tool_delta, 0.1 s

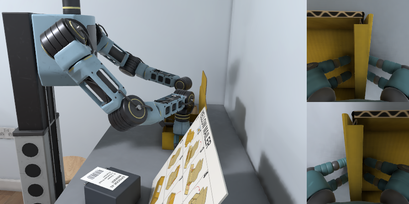R 112 502 998, -2 100 0, 10 0 100, 26, tips 19 -22 108, 19 20 108, -19 20 108, -19 -22 108. L 136 499 1234, -2 100 0, 10 0 100, 26, tips 19 22 108, 19 -20 108, -19 -21 108, -19 21 108. Base. Camera 501, 0 28 96, 100 0 0

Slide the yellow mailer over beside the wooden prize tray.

R500500502500500500504t500499500i500503501m500503501r500499501 L502503462500500500503t500501500i500498500m500498501r500502500 B500500500
